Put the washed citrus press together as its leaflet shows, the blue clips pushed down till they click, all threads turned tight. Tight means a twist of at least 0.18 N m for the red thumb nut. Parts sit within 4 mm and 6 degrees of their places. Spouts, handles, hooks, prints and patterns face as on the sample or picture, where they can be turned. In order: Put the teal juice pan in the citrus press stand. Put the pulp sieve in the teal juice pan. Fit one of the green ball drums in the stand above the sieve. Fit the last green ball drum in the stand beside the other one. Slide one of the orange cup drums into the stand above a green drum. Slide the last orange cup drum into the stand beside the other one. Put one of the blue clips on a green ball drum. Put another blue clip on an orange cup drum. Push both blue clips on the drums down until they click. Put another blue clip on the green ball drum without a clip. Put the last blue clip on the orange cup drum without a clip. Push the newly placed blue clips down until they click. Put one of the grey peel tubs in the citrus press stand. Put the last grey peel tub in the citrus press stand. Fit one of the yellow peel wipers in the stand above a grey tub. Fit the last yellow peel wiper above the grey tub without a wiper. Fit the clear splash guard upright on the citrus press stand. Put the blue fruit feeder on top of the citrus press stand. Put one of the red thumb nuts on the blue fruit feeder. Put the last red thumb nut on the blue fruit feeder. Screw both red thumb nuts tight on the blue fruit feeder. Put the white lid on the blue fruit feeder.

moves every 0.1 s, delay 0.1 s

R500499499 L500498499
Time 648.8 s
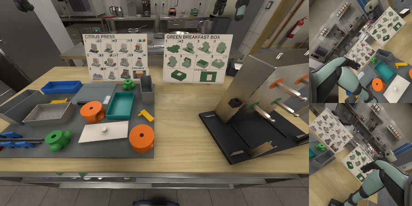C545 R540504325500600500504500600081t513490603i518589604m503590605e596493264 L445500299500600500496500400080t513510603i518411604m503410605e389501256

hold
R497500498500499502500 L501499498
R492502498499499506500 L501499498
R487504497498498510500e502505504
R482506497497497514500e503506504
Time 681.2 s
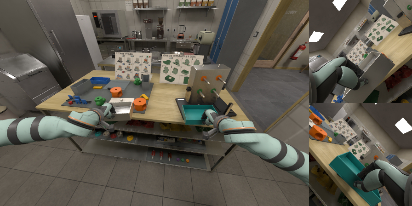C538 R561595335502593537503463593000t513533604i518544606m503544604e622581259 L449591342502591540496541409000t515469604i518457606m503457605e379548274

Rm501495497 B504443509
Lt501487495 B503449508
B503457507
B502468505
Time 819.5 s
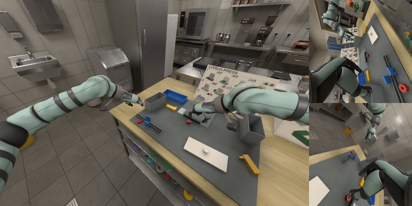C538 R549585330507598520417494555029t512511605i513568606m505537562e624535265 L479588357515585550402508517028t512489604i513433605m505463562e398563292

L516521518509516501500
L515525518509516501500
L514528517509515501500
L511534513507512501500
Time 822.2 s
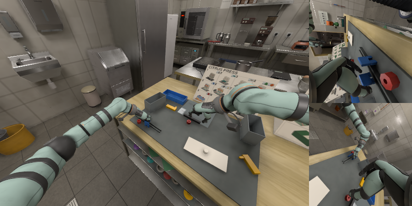C538 R549585330507598520417494555029t512511605i513568606m505537562e624535265 L489624368531576556412500548028t512489604i513433605m505463562e418586295

hold
Lt500497500i500503500
Lt500495500i500505500
Lt500495500i500505500
Lt500496500i500505500
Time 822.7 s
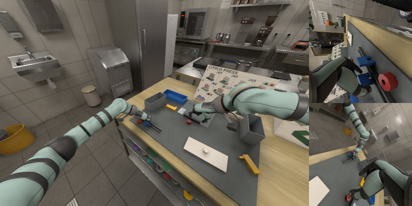C538 R549585330507598520417494555029t512511605i513568606m505537562e624535265 L489624368531576556412500548023t513486604i513436605m505463562e418586294

Lt500496500i500505500
Lt500496500i500505500
Lt500498500i500503500
Lt501491498i501510498m500500498
Lt501483496i502516495m500500497
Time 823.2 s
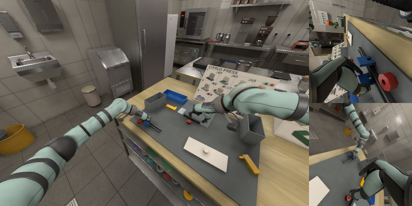C538 R549585330507598520417494555029t512511605i513568606m505537562e624535265 L489624368531576556412500548019t513483605i513440606m505463562e418586294

Lt502482495i503518494
L500497499t502480495i503519494m500500497
L500489499
L499478499m500500497
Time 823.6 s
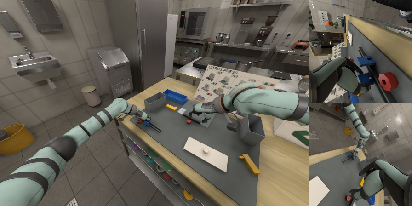C538 R549585330507598520417494555029t512511605i513568606m505537562e624535265 L489624368531577556412500548017t513482604i514441605m505463559e418586294

L499463498e493480507
L499451498e491473509
L498446497m500500498
L494447494500498500500
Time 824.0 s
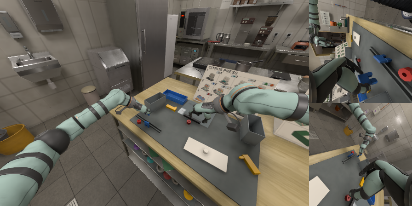C538 R549585330507598520417494555029t512511605i513568606m505537562e624535265 L488607368531576557412500548017t513482604i514441605m505463556e414578297

L482458483500492500500
L469472472500487500500m500500498
L462483466500485500500
L460489463499483499500
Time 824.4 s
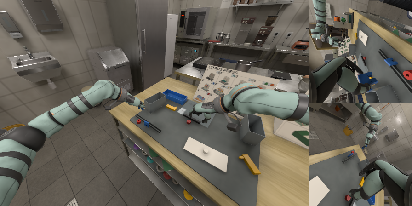C538 R549585330507598520417494555029t512511605i513568606m505537562e623535264 L479591359522576561406499535017t513482604i514441605m505463554e401569293

L460492463499483499500
L462493465499484500500
L470494472500487500500
L478496479500490500500
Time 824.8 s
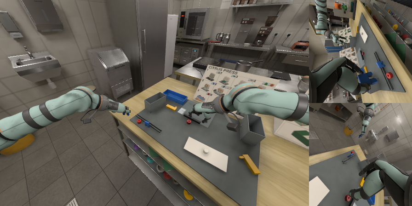C538 R549585330507598520417494555029t512511605i513568606m505537562e624536265 L462588345507576564401500511017t513482604i514441605m505463553e382562277

L488497489
hold
L500499499499500500500
hold
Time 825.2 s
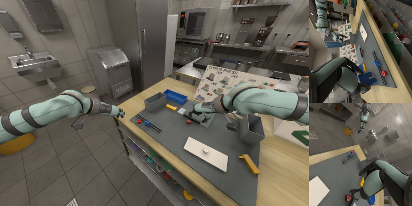C538 R549585330507598520417494555029t512511605i513568606m505537562e624536265 L457587341503577564400500504017t513482604i514441605m505463553e377558270

hold
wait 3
L501499499
hold
hold
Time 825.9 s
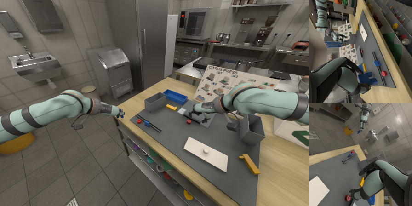C538 R549585330507598520417494555029t512511605i513568606m505537562e624536265 L457587341503577564400500504017t513482604i514441605m505463553e377558270

hold
R489501503502500499500
R477504507504500497500
R465508512506500495500
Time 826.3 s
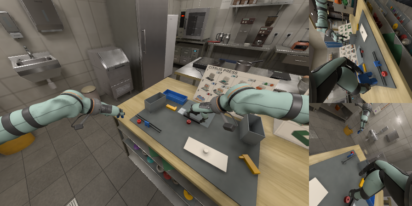C538 R546586332508597522417494555029t512511605i513568606m505537562e622536267 L457587341502577564400500504017t513482604i514441605m505463553e377558270

R456510516508499493500
R452510518509499493500
R452510517510500493500
R452511516510500493500
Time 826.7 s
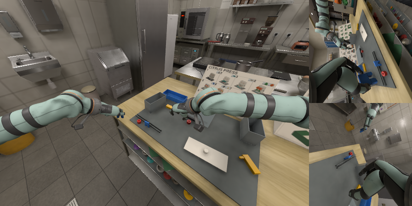C538 R527591339517593533416497554029t512511605i513568606m505537562e610541283 L457587341502577564400500504017t513482604i514441605m505463553e377558270

R452511516509499494500
R452511517509499494500
R453511518510499493500
R454514517510499493500 Lt503480495i501518495m500499499
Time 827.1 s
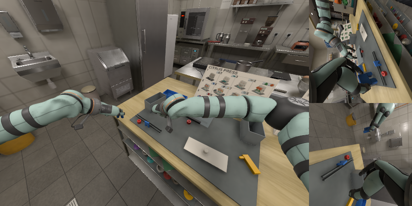C538 R506596348526586544415499553029t512511605i513568606m505537562e589547297 L457587341502577564400500504017t513482604i514441605m505463553e377558270

R458518515509499494500e450515511
R468527511507500496500e459519506
R479534507505500497500
R490532503
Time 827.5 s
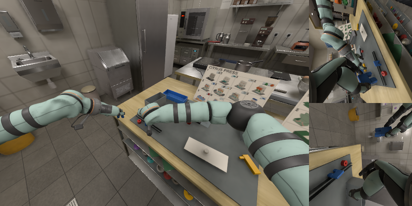C538 R490607355533578553415500553029t512511605i513568606m505537562e568553303 L457587341503577564400500504017t514481604i512441605m505462552e377558270

R498524500
R501513499
hold
Lt500481495
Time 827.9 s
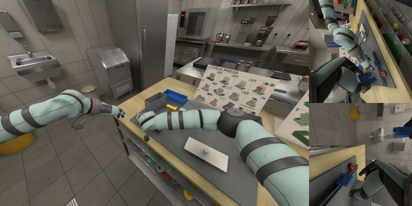C538 R488615355534577555415500552029t512511605i513568606m505537562e563561302 L457587341503577564400500504017t515481604i512441605m505462552e377558270

R501499499
hold
hold
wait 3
R502498499
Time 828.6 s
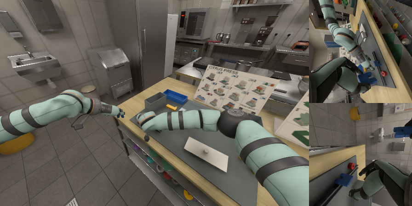C538 R488616355534577555415500552029t512511605i513568606m505537562e563561302 L457587341503577564400500504017t514481604i512441605m505462552e377558270

hold
Lt499481495
R501498499
hold
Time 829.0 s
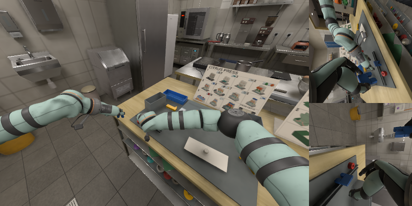C538 R489616355534577555415500552029t512511605i513568606m505537562e563561302 L457587341503577564400500504017t513481604i512441605m505462552e377558270

R501499499 Li504520494
R501503499
R501509499500499500500
R501512499
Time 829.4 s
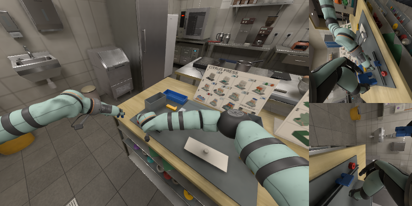C538 R489617356534577555415500552029t512511605i513568606m505537562e563562302 L457587341503577564400500504017t511481604i514440605m505462552e377558270

R501513499
R501512499 Lt504482495i501520494
R501510499
R501505499
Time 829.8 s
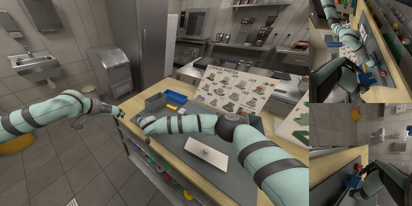C538 R489623356533577555414500552029t512511605i513568606m505537562e562566301 L457587341503577564400500504017t512481604i514441605m505462552e377558270

hold
hold
hold
Rt501505500i500495500
hold
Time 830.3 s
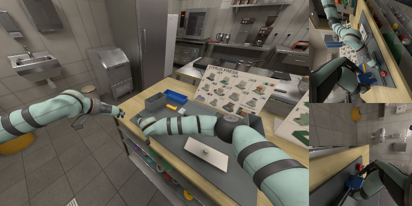C538 R489624356533577555414500551029t512511605i513568606m505537562e562567301 L457587341503577564400500504017t513481604i513441605m505462552e377558270

Rt501505500i500494500
Rt500504500i500493500
Rt500504500i500493500
Rt500501500
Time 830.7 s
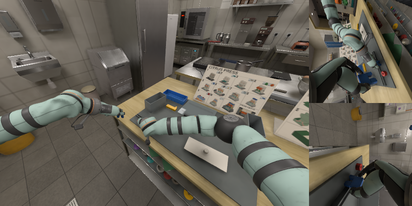C538 R489624356533577555414500552021t513516605i513561606m505537562e562567301 L457587341503577564400500504017t513481604i513441605m505462552e377558270

Rt500507499i501492498
Rt501515497i502485496m500500497
Rt502521495i503481494
Ri502482494
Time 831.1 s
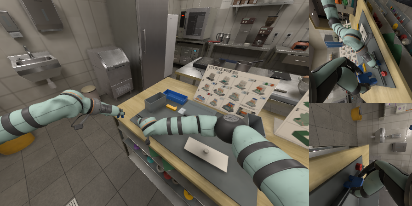C538 R489624356533577555414500552019t513516605i513558606m505537561e562567301 L457587341503577564400500504017t513481604i513441605m505462552e377558270

R501494499t501521494i502480493m500500497
R501486499
R502475498m500500497e503483503
R503463497501499500500e507475504
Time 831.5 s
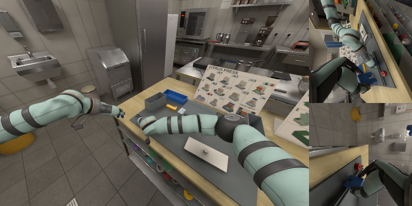C538 R489622356533577555414500552018t513517604i512558605m506537558e563565301 L457587341503577564400500504017t513481604i513441605m505462552e377558270

R511457496501497500500t502520495m500500498
R523459493500495500500
R534463490499493500500m500500498
R539467488500492500500
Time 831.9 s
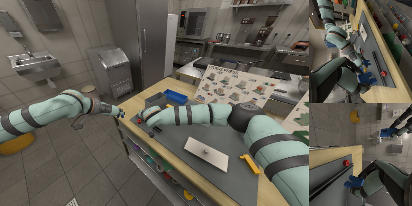C538 R494605354531576557412500548018t513517604i512558605m506537555e571554302 L458587341503577564400500504017t513481604i513441605m505462552e377557270

R541469488500492500500
R541470488499491500500m500501499
R541470488499491500500e545474476
R541470488500491500500e543475472
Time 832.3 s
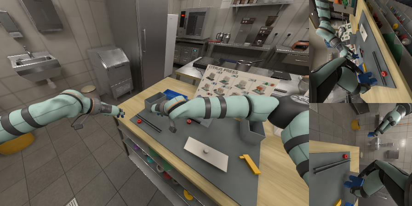C538 R510592349523577560407500536018t513517604i512558605m506537554e592544296 L457587341503577564400500504017t513481604i513441605m505462552e377558270

R541470488500491500500e539476469
R542471487500491500500
R542470488500491500500
R541470488499492499500
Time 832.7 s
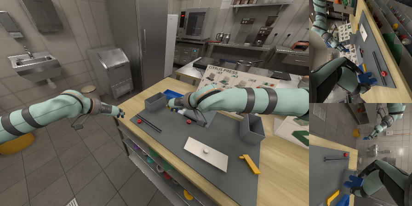C538 R528579344514576563403499523018t513517604i512558605m506538553e610533282 L457587341503577564400500504017t513481604i513441605m505462552e377558270

R540470488499492500500
R540470489500491500500
R535474490500492500500
R527480492500494500500
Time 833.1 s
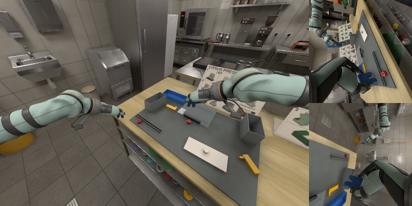C538 R545567339506576564400500510018t513517604i512558605m506538553e621526264 L457587341503577564400500504017t513481604i513441605m505462552e377558270

R516487496500496500500t500520495
R507494499
hold
hold
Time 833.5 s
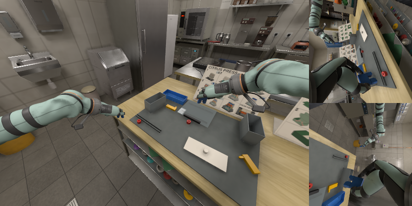C538 R552561337502576564400500503018t512517604i512558605m506538553e625526258 L457587341503577564400500504017t513481604i513441605m505462552e377558270

hold
hold
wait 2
R499499499
hold
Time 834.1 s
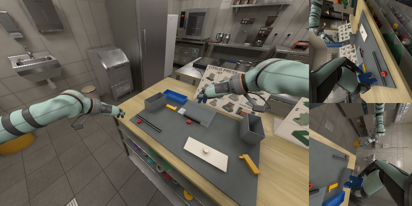C538 R552561337502576564400500503018t512517604i512558605m506538553e625526257 L457587341503577564400500504017t513481604i513441605m505462552e377558270

hold
hold
R500499498 B498498499
B491493496
